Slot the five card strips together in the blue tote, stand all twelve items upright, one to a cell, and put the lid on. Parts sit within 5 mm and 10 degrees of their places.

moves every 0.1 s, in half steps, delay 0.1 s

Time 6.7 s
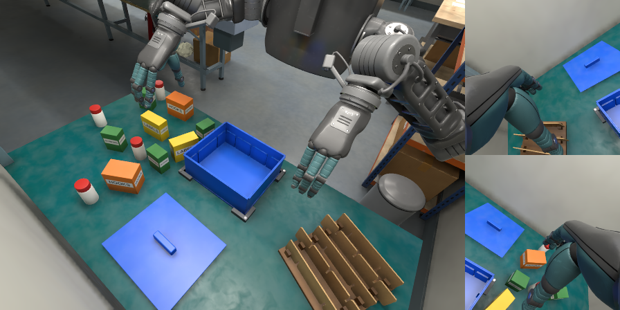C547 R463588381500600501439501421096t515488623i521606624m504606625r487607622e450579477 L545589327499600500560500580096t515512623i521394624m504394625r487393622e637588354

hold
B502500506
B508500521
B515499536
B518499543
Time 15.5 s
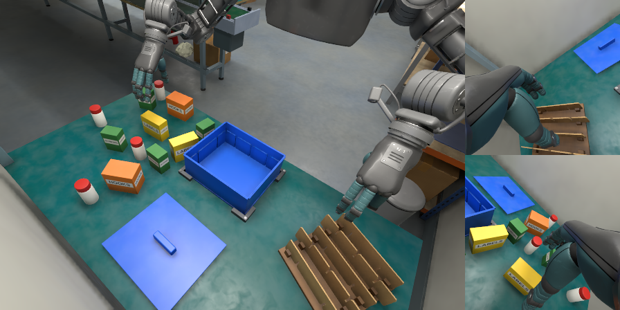C547 R447612420500600500463500407096t515488623i521606624m504606625r487607622e473601522 L569600312500600500568500574065t515494624i524415626m506413625r490460566e668566369

L559576466500540500500t500489500i500512500m500512500
L557580467500540500500t500490500i500512500m500512500
L547584473500532500500t500491500i500513500m500512500
L533588481498524501500t500490500i500506500m500511500
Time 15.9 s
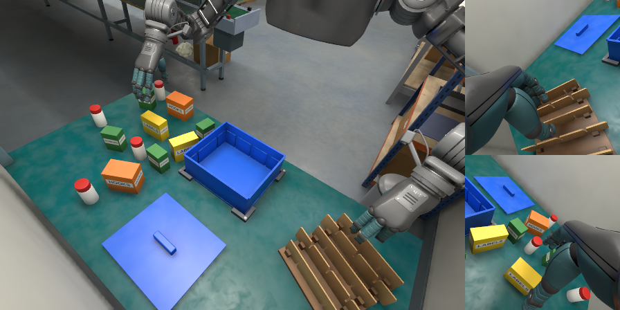C547 R447612420500600500463500407096t515488623i521606624m504606625r487607622e473601522 L582617305500600500586500551036t515480624i524430626m506428625r490460566e672567373

L520576491498514501500t500490500i500505500m500505500
L510556497500506500500t500496500m500504500
L502530499t500496500
L499512498t500497499i499503499m500503499
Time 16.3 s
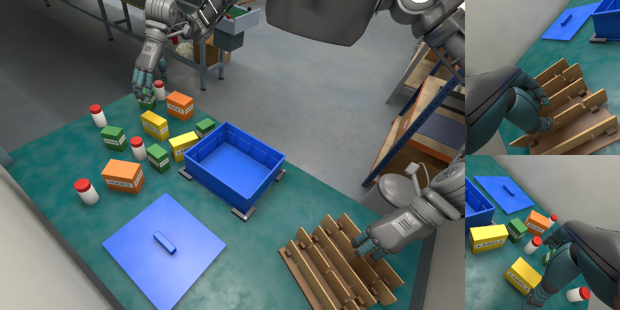C547 R447612420500600500463500407096t515488623i521606624m504606625r487607622e473601522 L585632303499600500590501543020t515471625i524437626m506436626r490460566e671571374

Lt500498500i500501500m500501500
hold
Li500499500
L500510500
L502526499t500496500i500504500m500504500
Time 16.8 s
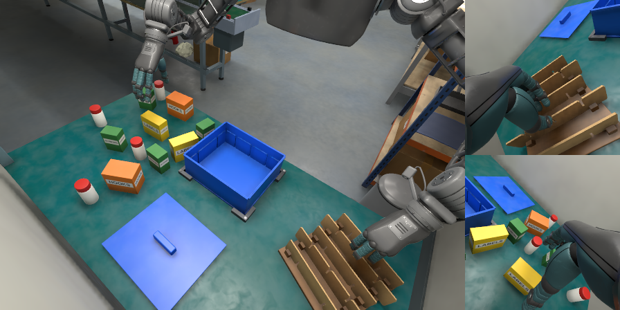C547 R447612420500600500463500407096t515488623i521606624m504606625r487607622e473601522 L585633303500600500590501543017t515469625i524438625m506438626r490460566e671571374

L503534498t500494500i500505500m500505500
L503534498i500505500m500505500
L502526499t500495500i500506500m500506500
L500514500t500495500i500505500m500505500
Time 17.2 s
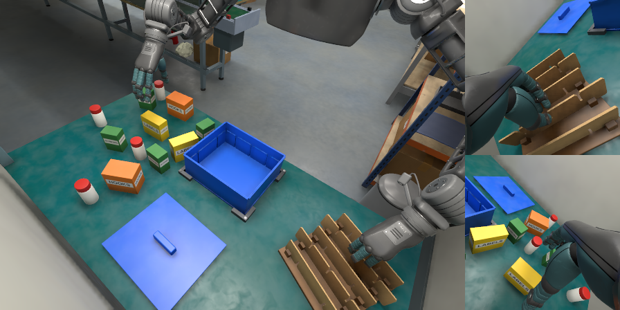C547 R447612420500600500463500407096t515488623i521606624m504606625r487607622e473601522 L586640302500600500590501543006t515464625i524443625m506443626r490460566e669574374

L500506500t500495500i500506500m500506500
L500502500t500498499i500503499m500501499
Lt501489496i498505498m500505497r500500499
Lt502481492i497508496m500508495r500500497
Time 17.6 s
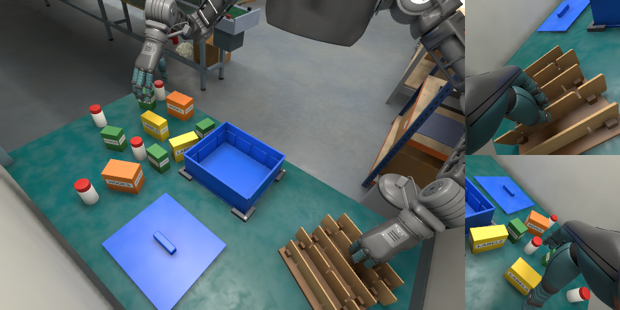C547 R447612420500600500463500407096t515488623i521606624m504606625r487607622e473601522 L586641302500600500590501543000t515462625i524447626m506447626r490460566e669574374

Lt503477490i497510496m499510495
Li498510495r500500497
L500498500i498511496m499511495r500500497
L500482500t503479491i498511495
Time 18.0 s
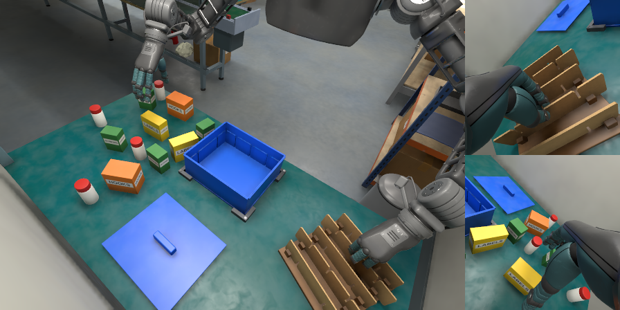C547 R447612420500600500463500407096t515488623i521606624m504606625r487607622e473601522 L586641302500600500590501543000t515459624i524447625m505447625r490460562e669574374

L500460500r500500497
L496430505
L487410514499498498500r500499497
L470414536499496498500e519464496
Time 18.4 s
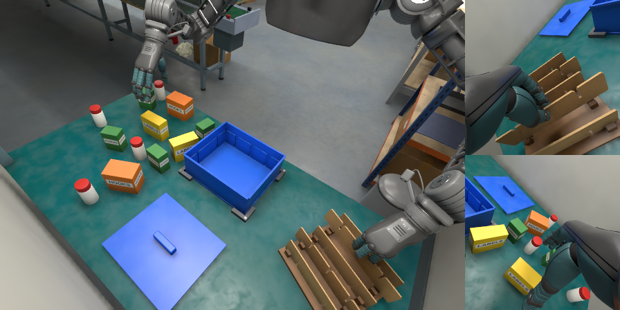C547 R447612420500600500463500407096t515488623i521606624m504606625r487607622e473601522 L585630303500600499590501543000t515460624i524448625m506447625r490460559e672569374

L451434559500494500500
L438462576501492502500m499510494r500499498
L432484581501492502500
L429496585500492500500
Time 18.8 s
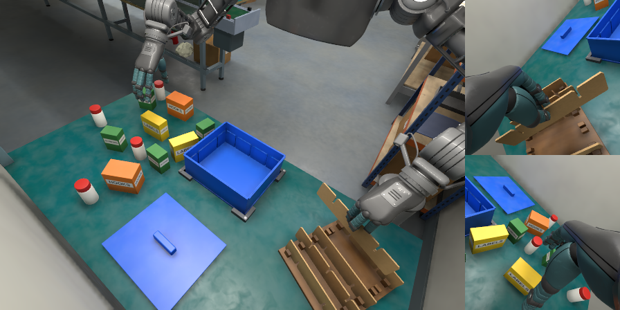C547 R447612420500600500463500407096t515488623i521606624m504606625r487607622e473602522 L574618316500600499588501548000t515460624i524448625m507448625r490458556e673567373

L428500586502492499500
L427500584503492501500
L428500583501492502500
L429500585500490500500
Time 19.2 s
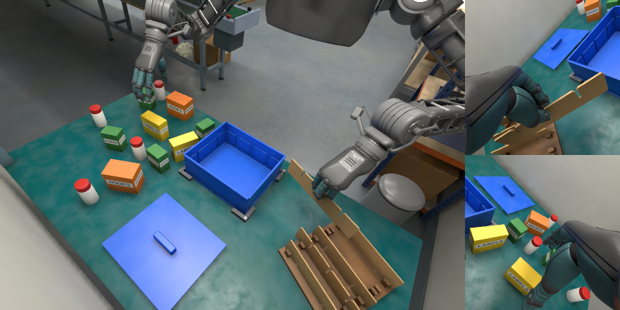C547 R447612420500600500463500407096t515488623i521606624m504606625r487607622e473602522 L558617335500600500585500553000t515460624i524448625m507447625r490458556e665575372

L429500585500490500500
L428498583500492500500
L429500585500492500500e426544497
L429500585500492500500e421542500
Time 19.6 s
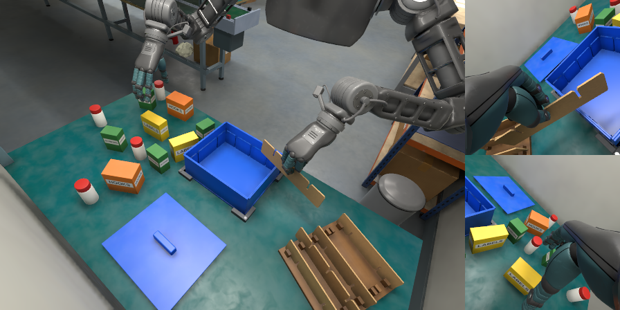C547 R447612420500600500463500407096t515488623i521606624m504606625r487607622e473601522 L541618356500600500580500559000t515460624i524448625m507447625r490458556e650586371

L428500583501492502500e412542505
L428500583501492502500e409540511
L432500581500492500500e407536515
L443500568500494500500e421526516
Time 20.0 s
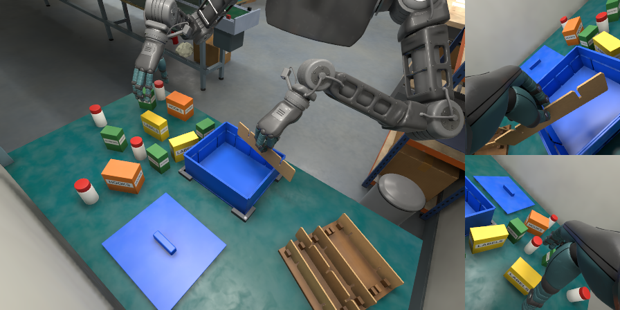C547 R447612420500600500463500407096t515488623i521606624m504606625r487607622e473602522 L525618374499600500576501564000t515460624i524448625m507447625r490458556e631594373

L459500549500494500500
L478500526
hold
hold
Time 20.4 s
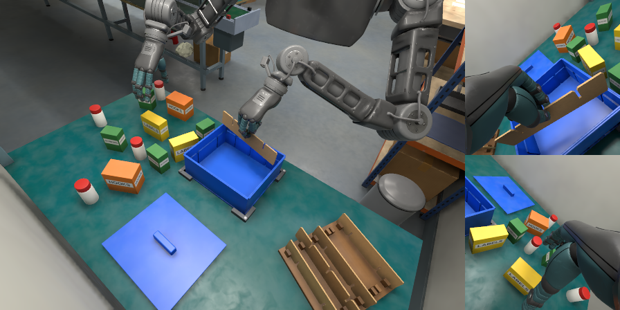C547 R447611420500600500463500407096t515488623i521606624m504606625r487607622e473602522 L519618381499600500575501567000t515460624i524448625m507447625r490458556e622597376

L502500499t504478491r500499500
hold
L501504502497500502500
L503510501492500502500
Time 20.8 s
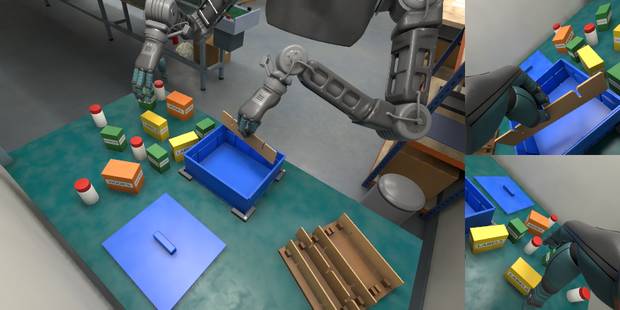C547 R447612420500600500463500407096t515488623i521606624m504606625r487607622e473602522 L519618381499600499575501566000t516460624i524447625m507447625r490457556e623597376

L503518501494500501500
L500522500
L499520498498496501500
L500516500498488501500
